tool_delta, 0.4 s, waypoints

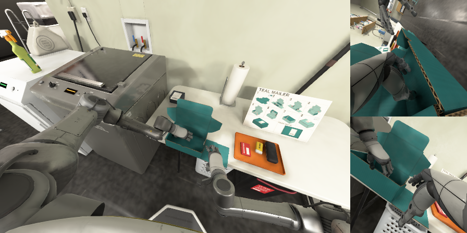R 186 650 293, -2 89 46, 20 -44 87, 104, tips 9 -10 133, 25 113 135, 7 112 136, -11 113 131. L 59 705 470, 20 91 36, -93 7 35, 59, tips 12 -13 134, 25 -88 135, 7 -88 135, -11 -89 131. Base. Head 11 46. Camera 1467, 0 72 69, 100 0 0

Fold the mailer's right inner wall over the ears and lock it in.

R477460512465495510500t500500500i500499500m500500500r500500500 L505502510499501501502t500500500i504497500m500500500r500500500 B500500500
